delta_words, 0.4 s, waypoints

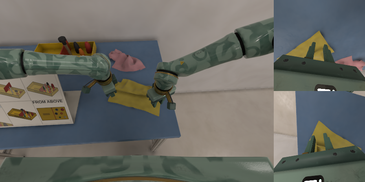R 98 526 270, -1 100 -1, -88 -1 -47, 28. L -128 525 332, 4 99 11, -45 -8 89, 27. Base. Head 0 57. Camera 593, 0 84 54, 100 0 0

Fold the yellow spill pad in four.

R left 1 down 18 near 15 ccw 1 L left 2 down 18 near 12 tipnear 1 ccw 2 tipleft 1
